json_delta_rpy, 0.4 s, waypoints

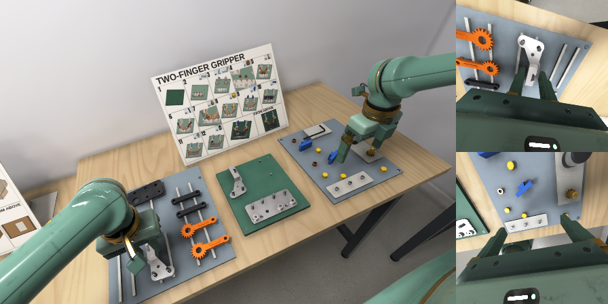R 418 -266 101, 0 1 -100, -2 -100 -1, 110. L 424 323 56, 2 0 -100, 1 100 0, 28. Base. Camera 161 178 556, 67 -20 -72, -39 -92 -10

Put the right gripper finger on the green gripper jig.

{"right": {"position": {"x": 0.3, "y": -0.3, "z": -0.2}}, "left": {"position": {"x": -1.0, "y": 0.8, "z": -24.9}, "rotation": {"roll": 0.2, "pitch": 0.2, "yaw": -0.4}}, "base": {"forward": 0.0, "left": 0.2, "turn_left": 0.0}}
